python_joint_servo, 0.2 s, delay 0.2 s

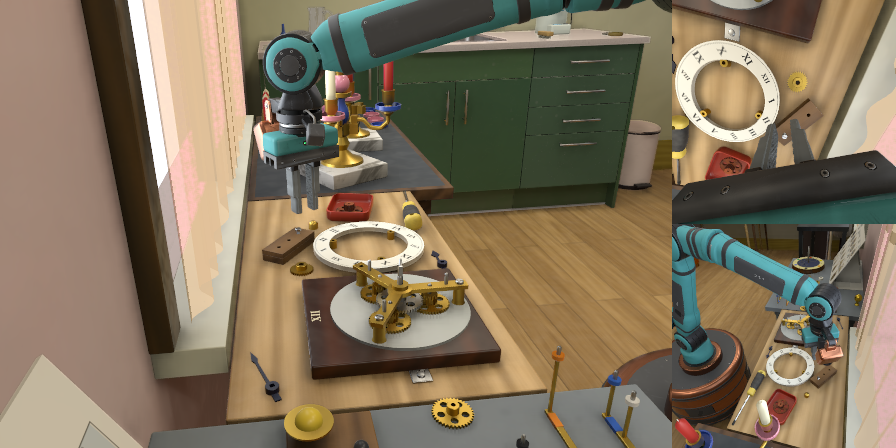R joints -7 18 89 0 74 50, 821 93 94, -1 0 -100, 69 73 0, 19. Camera 548 897 417, 24 -89 -39, -97 -25 -3
arm.servo_j([-0.121, 0.310, 1.546, 0.004, 1.287, 0.876])
arm.gripper.move(0.019)

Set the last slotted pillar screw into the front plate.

arm.servo_j([-0.067, 0.357, 1.527, -0.001, 1.259, 0.509])
